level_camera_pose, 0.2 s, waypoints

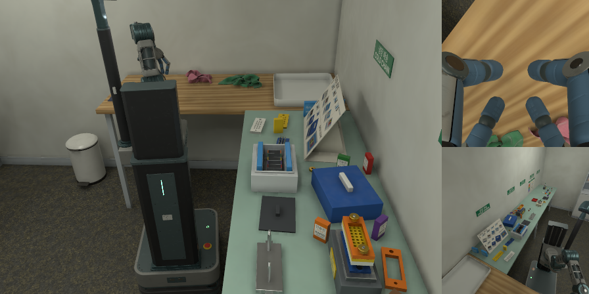R -399 747 2135, 23 97 3, 7 -5 100, 44, tips 0 -32 157, 32 0 157, 0 31 157, -32 0 157. Base. Camera 1789, -3 52 86, 100 5 0
R400687784523597503507495600044t500500500i500500500m500500500r500500500 B500500500

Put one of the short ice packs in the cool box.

R401687784522597503507495600045 B510500464
